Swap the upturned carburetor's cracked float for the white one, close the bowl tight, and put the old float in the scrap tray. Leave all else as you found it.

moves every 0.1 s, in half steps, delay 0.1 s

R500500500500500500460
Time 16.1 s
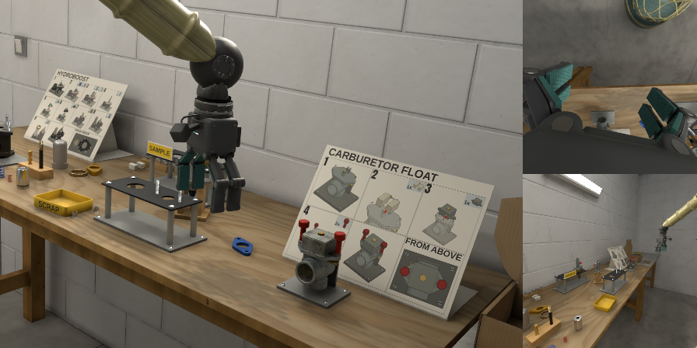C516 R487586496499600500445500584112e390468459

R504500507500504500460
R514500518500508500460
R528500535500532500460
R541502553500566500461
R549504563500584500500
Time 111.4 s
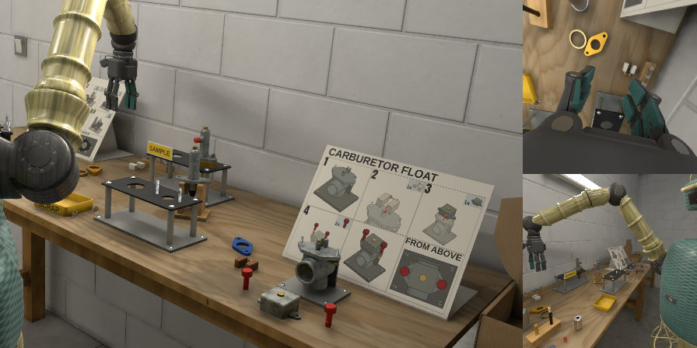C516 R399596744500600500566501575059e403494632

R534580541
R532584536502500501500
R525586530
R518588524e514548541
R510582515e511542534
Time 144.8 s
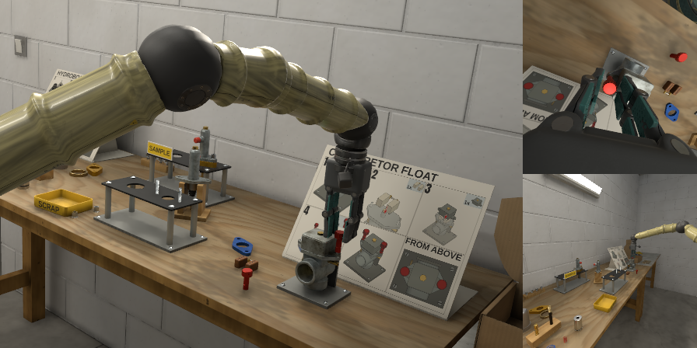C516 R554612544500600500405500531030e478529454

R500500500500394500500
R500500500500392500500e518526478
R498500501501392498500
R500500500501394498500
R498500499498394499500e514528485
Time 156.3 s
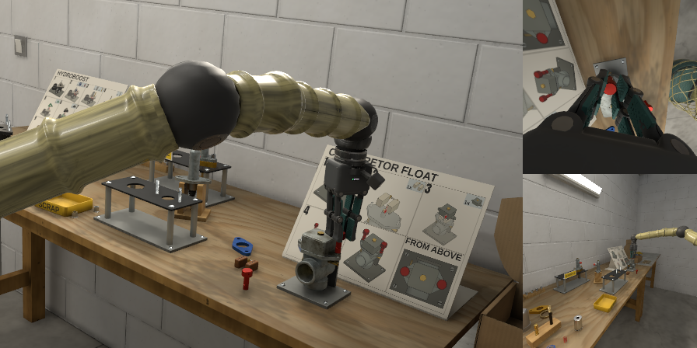C516 R554612544500600500405500468018e484538447

R499498502502606501500e485476517
R499498502499606502500
R499498502499608502500e484478520
R499498502500608500500
R499498502500606500500
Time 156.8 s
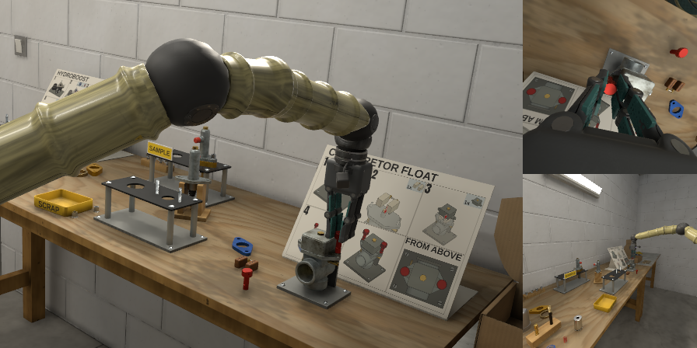C516 R554612544500600500423500564018e480531452

R499498502500606500500e482478522
R499498502500608500500
R499498502500608500500
R499498502500608500500e478478527
R498498501500606500500
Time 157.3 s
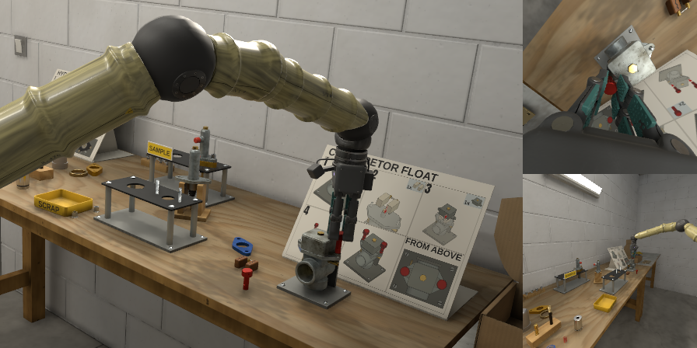C516 R554612544500600500515500599018e474524459

R498498501500606500500
R499498502500608500500e476482533
R499498504500608500500
R499498502500606500500
R498498501500606500500e473486538
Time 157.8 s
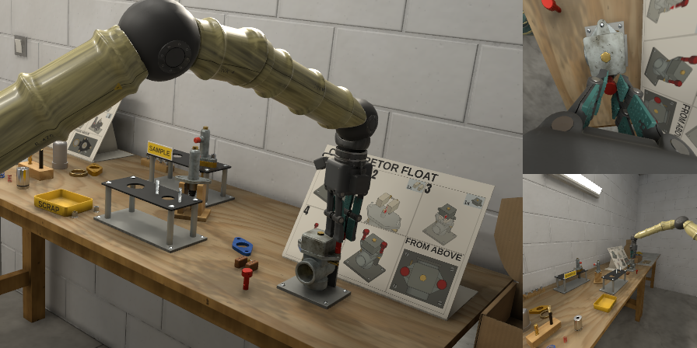C516 R554612544500600500596500529018e466518470

R498498501500608500500
R498498501500608500500
R498498501499606502500e474492543
R497500503499606502500e466496557
R499498502500586500500e458498569
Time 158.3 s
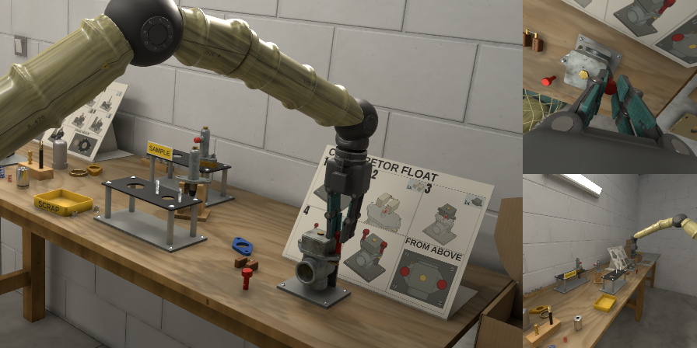C516 R554612544500600501581501441018e460516479

R499498504498544499500
hold
hold
R499498502500498500512
hold
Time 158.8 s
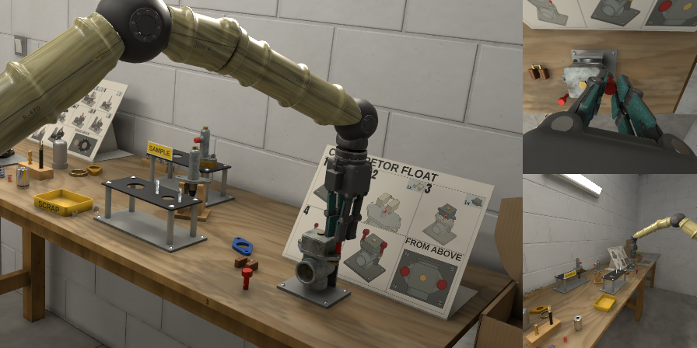C516 R554612544500600500559500419018e455516488

hold
hold
R499500498500494500500
R498500499500458500500
R498500499500418500500
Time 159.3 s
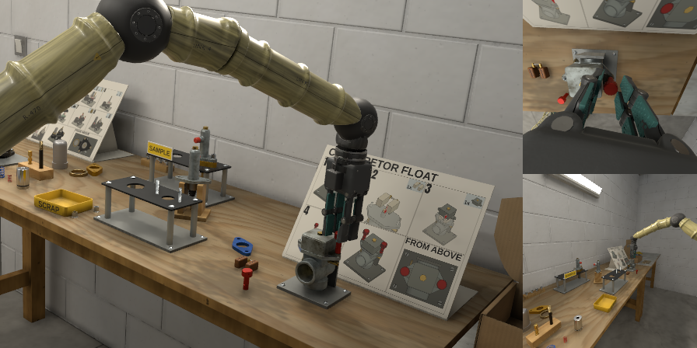C516 R554612544500600500564500424030e455516488

R500500500500398500500
R500498500500392500500e530504452
R500498500500392500500
R500498500500394500500
R499500502500394500500
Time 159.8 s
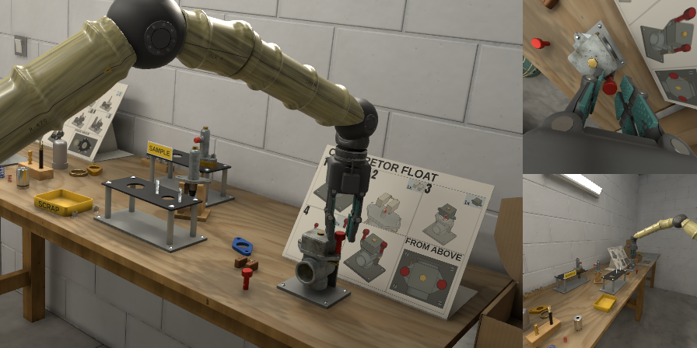C516 R554612544500600500599500511030e462516477

R498500499500394500500e529512456
R498500499500392500500
R501500498500392500500
R499500502500394500500e527520462
R499500502500394500500
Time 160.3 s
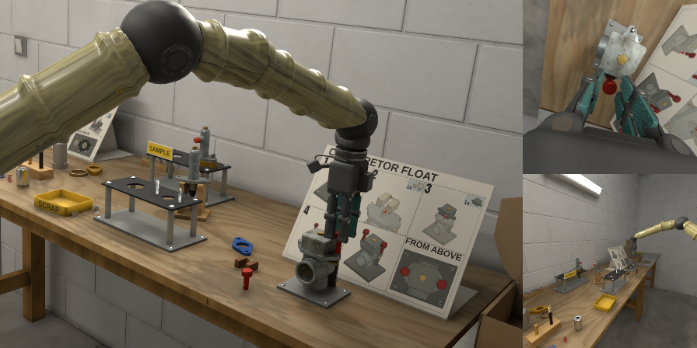C516 R554612544500600500542500591030e469520467

R500500500500394500500
R498500499500394500500
R498500499500392500500e524524467
R498498501500392500500
R500498500500394500500
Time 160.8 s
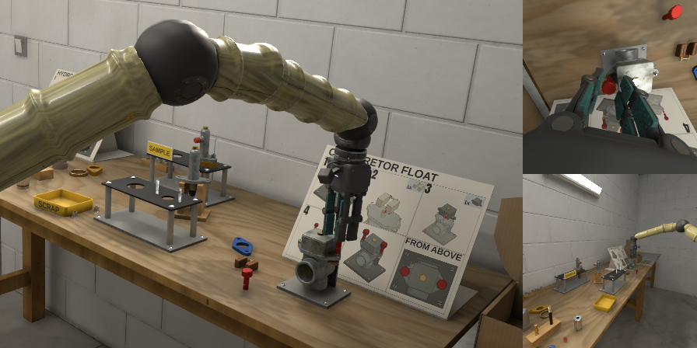C516 R554612544500600500444500583030e475525458

R500500500500394500500e522526473
R499500502501392498500
R500500500501392498500
R498500499500394500500e518526480
R498500501500394500500
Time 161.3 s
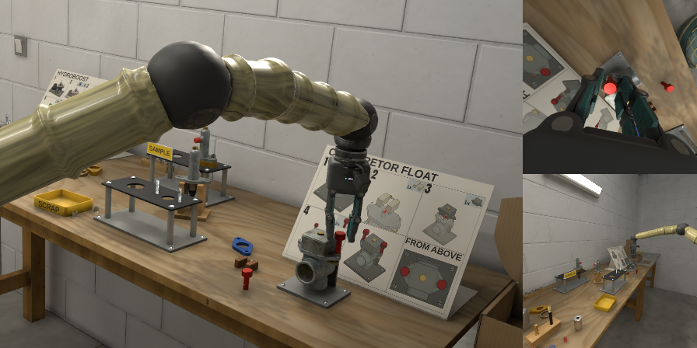C516 R554612544500600500400500495030e481532451

R500500500498394499500
R500500500498394499500e514526485
R499498502500394500500
R498500499500396500500
R498500499501398498500e513522485
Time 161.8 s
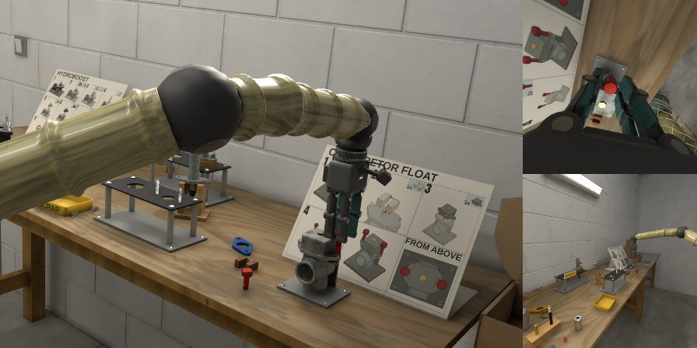C516 R554612544500600500452500412030e485539447

R498498501501398498500
R500500500500398500500
R499500502500398500500e510524492
R500500500500398500500
R498500499500398500500e510522492
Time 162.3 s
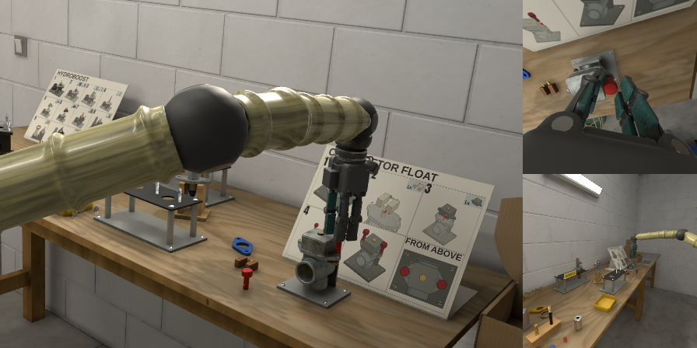C516 R554612544500600500546500411030e488544444

R500498500500422500500e511526491
R498500501500464500500
hold
hold
R500498500500500500479
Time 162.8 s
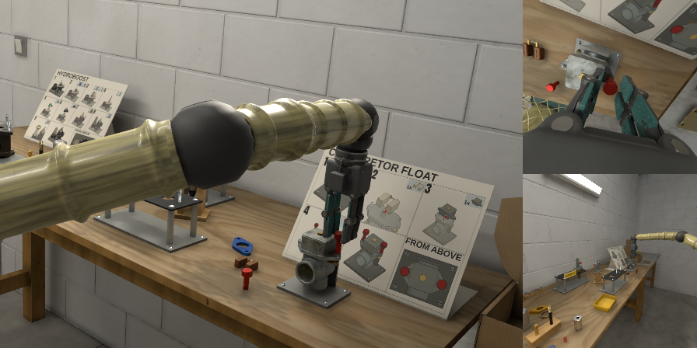C516 R554612544500600500580501441030e490549442

R500498500
hold
hold
hold
hold
R499498502500524500500
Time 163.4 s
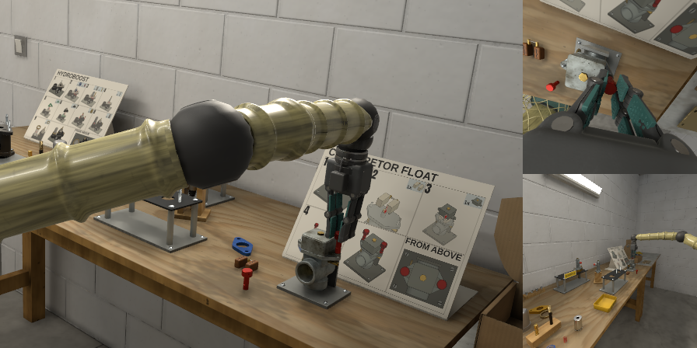C516 R554612544499600500580501441018e490549442

R499498502500564500500e495490503
R499498502500592500500
R499498502500600500500e492482506
R499498502500602500500
R499498502500602500500e492482508
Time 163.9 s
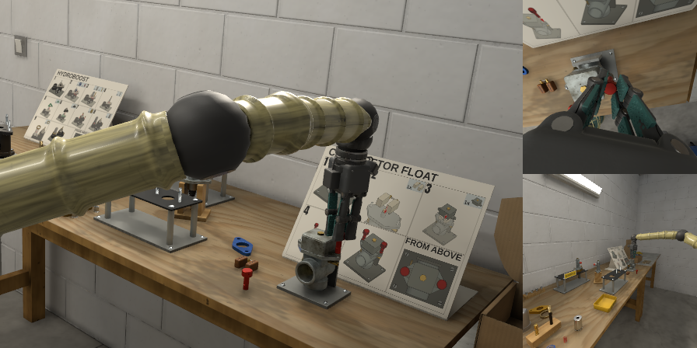C516 R554612544500600500532500405018e488546443

R499498502500602500500
R499498502500602500500
R499498502500602500500e490480512
R499498502500604500500
R499498502502606501500
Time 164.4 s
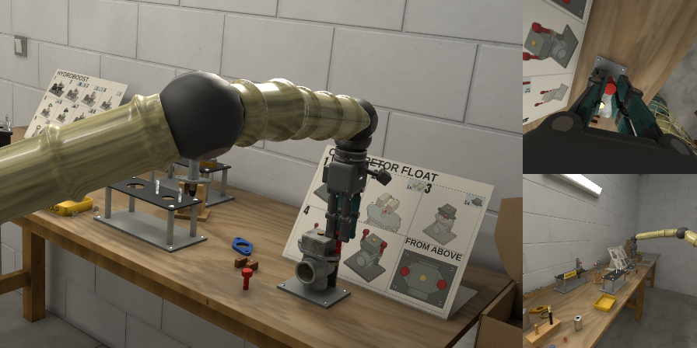C516 R554612544500600500431500427018e485539446

R499498502502606501500e489480511
R499498502500606500500
R499498502500606500500
R499498502500606500500e487478517
R499498502500606500500
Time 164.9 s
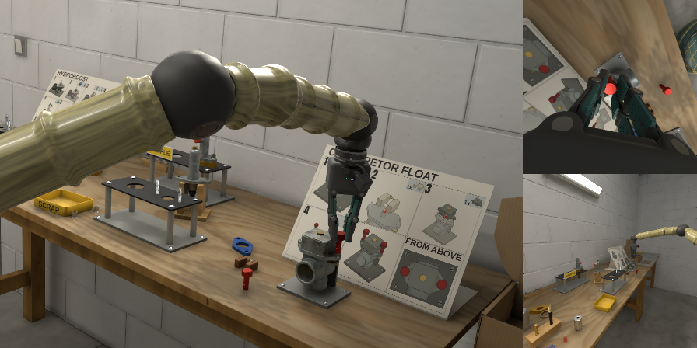C516 R554612544500600500400500510018e482534450

R499498502502606501500
R499498502502606501500e482478520
R499498502500606500500
R499498502499606502500
R499498502502608501500e483478524
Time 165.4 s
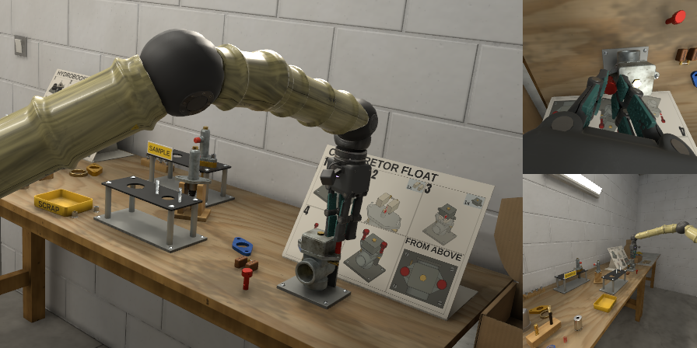C516 R554612544500600500456500590018e477528455

R498498501500608500500
R498498501500606500500
R498498501500606500500e477480529
R497498503500606500500
R499498502500606500500
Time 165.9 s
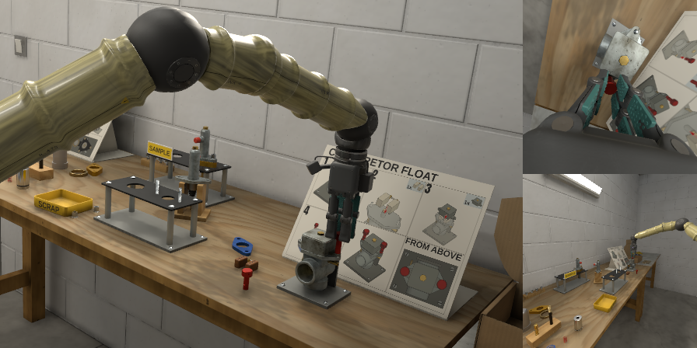C516 R554612544500600500554500584018e471521463

R498498501500606500500e476482535
R498498501500606500500
R498498501500606500500
R498498501500608500500
R497498503500604500500e475492539
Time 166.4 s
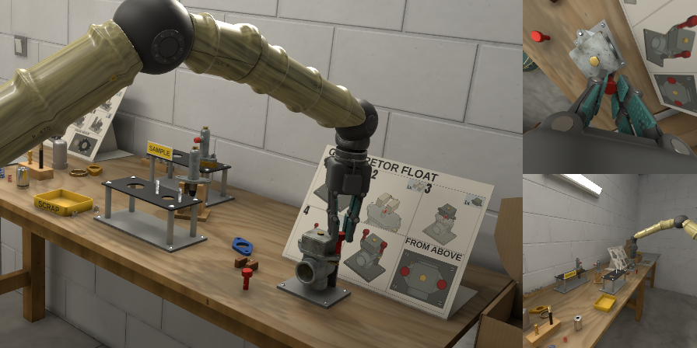C516 R554612544500600500600500499018e464517473

R498498501500584500500
R498498501500566500500e475496539
R498498501500560500500e466498557
R497498503500554500500e463500560
R497498503500534500500
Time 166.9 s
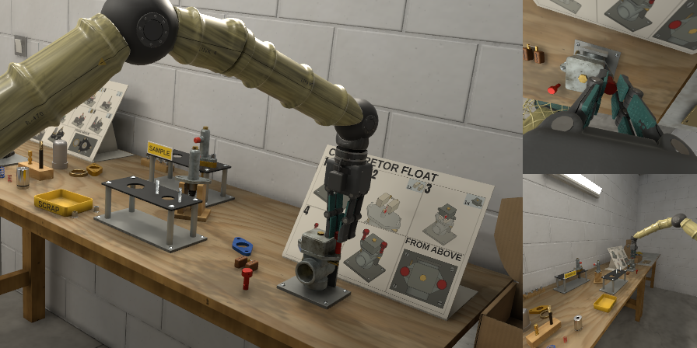C516 R554612544500600501570501428018e455516487

hold
hold
R498500501500514500500e487502523
R498500501500528500500e471510552
R498500501498532499500e458522578
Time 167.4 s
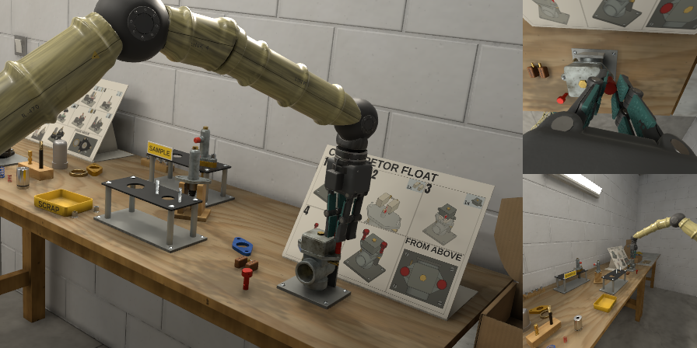C516 R554612544500600501559501419018e453516491

R498502501498532499500e451536596
R498502499498534499500e448552606
R498502499498532499500e449568608
R498502501498520499500e467556576
hold
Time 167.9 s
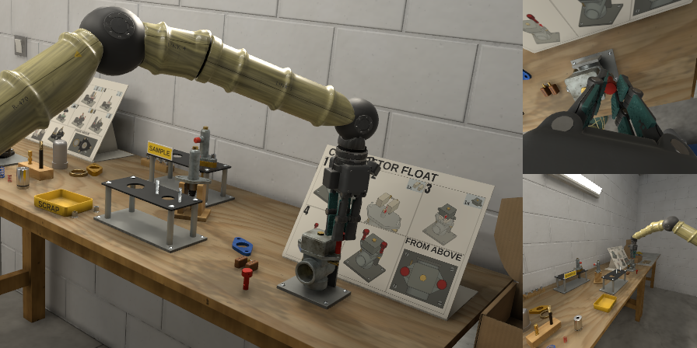C516 R554612544500600501532501405018e440527515

hold
R498502499498502499512
hold
hold
hold
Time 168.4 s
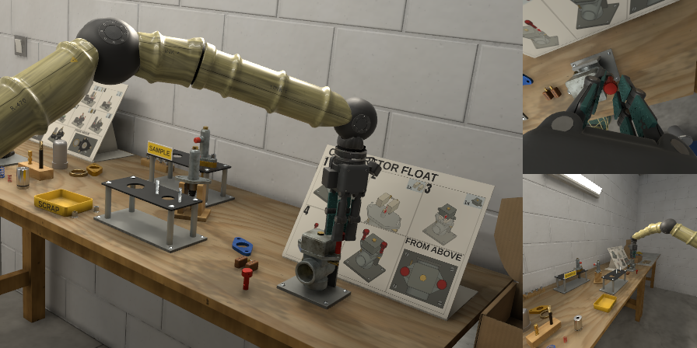C516 R554612544500600500529500404030e438530519

R501500498500498500500
R500500500500466500500
R500498500500424500500
R500498500500402500500
R498500499500398500500e520470458
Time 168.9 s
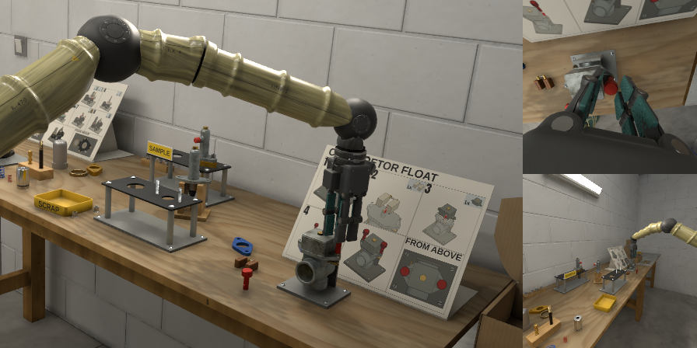C516 R554612544500600500555500416030e440528517

R498498501500398500500
R500498500500402500500e522474456
R500498500500434500500
R500498500500474500500
hold
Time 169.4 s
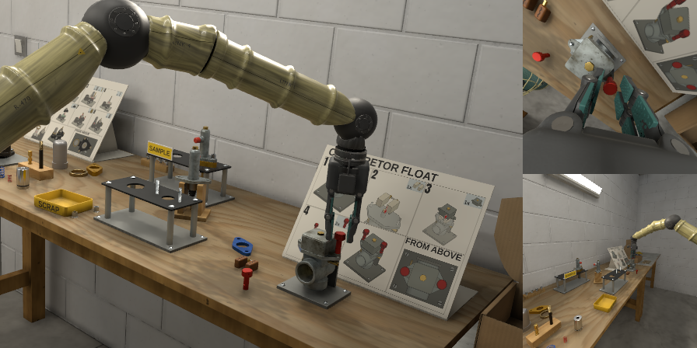C516 R554612544500600500599500487030e444521506

R499500502500500500480
hold
hold
hold
R498500499500502500500
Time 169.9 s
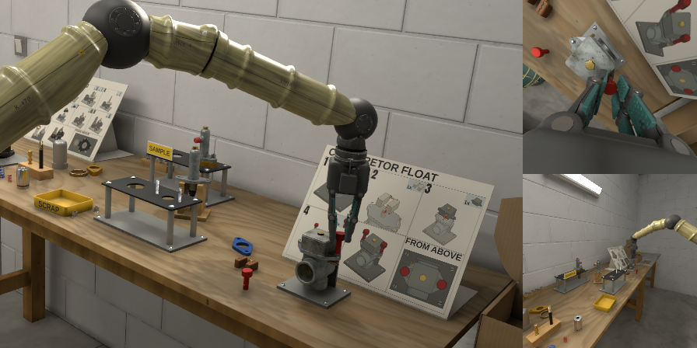C516 R554612544500600500599500489018e445521506

R498500499500520500500
R498500499500540500500
R498500501500552500500
R498500501500556500500
R498500501500540500500
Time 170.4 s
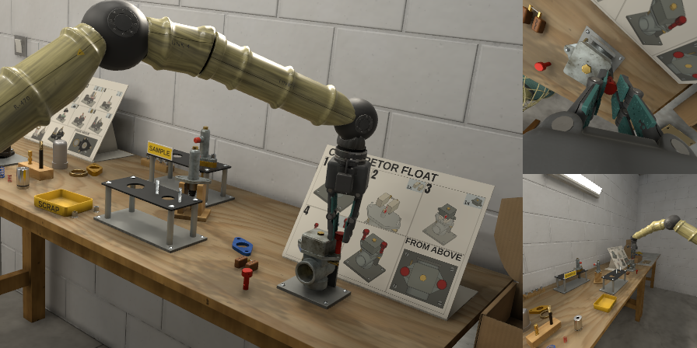C516 R554612544500600500594500465018e443522508

hold
hold
R498500501502544501500
R498500501502580501500
R498500501500558500500
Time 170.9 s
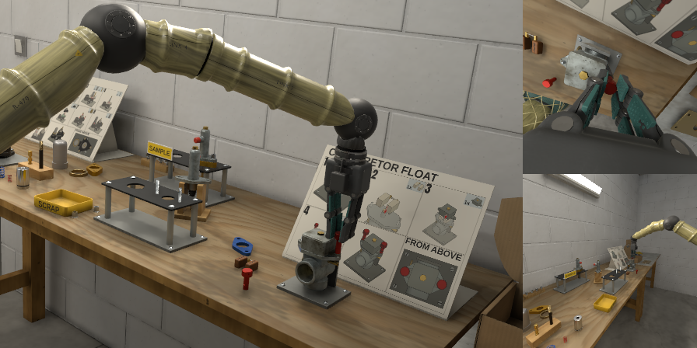C516 R554612544500600501574500433018e441525512

hold
R498500501500506500500
hold
hold
R498500501500518500500
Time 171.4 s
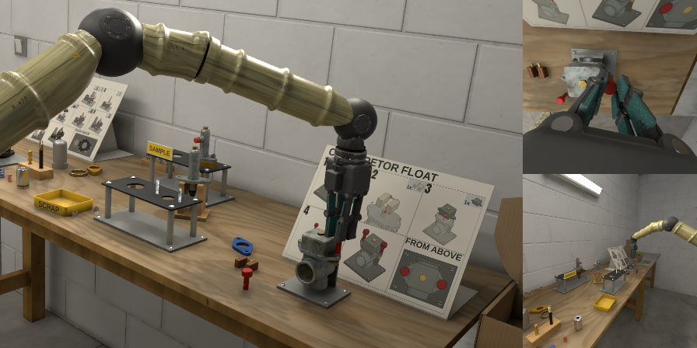C516 R554612544500600500561500421018e441525513

R498500501500536500500
R498500501499544502500
R498500501499546502500e492520523
R498500501500538500500e482534541
hold
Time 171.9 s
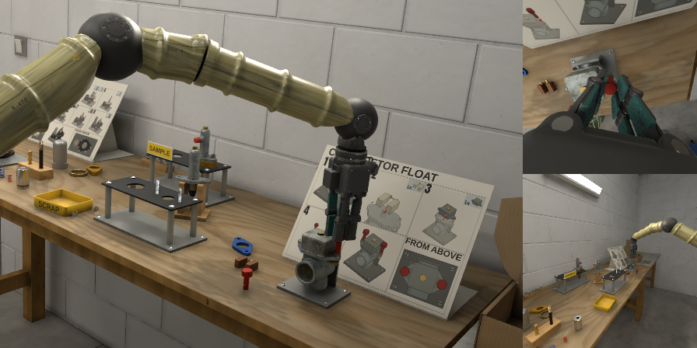C516 R554612544500600500536500407018e440528517

R498500501500506500500
R498500501500504500500
hold
R498500501
R498500501500502500516
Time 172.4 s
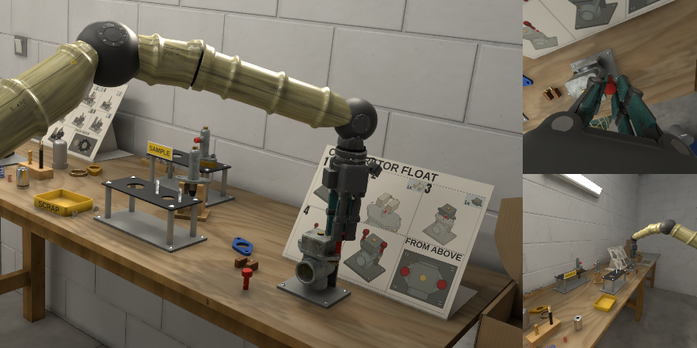C516 R554612544500600500528500404018e438531520

hold
hold
hold
R501494498e499504504
R500480500e497502503
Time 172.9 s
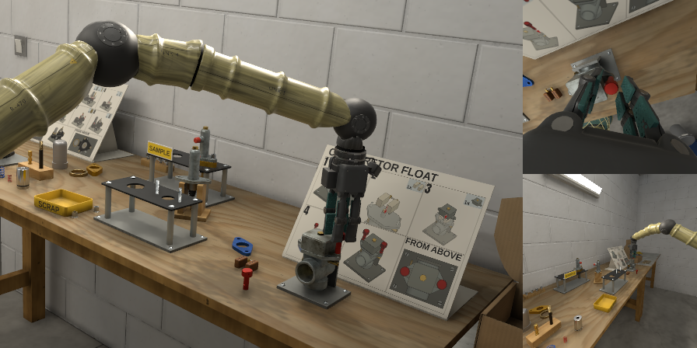C516 R554612544500600500527500404034e438531521

R498470501500496500500e495490496
R489462501500488500500e494470484
R479466500500470500500e487456478
R465480501500440500500e477448477
R454494502500414500500e477436463
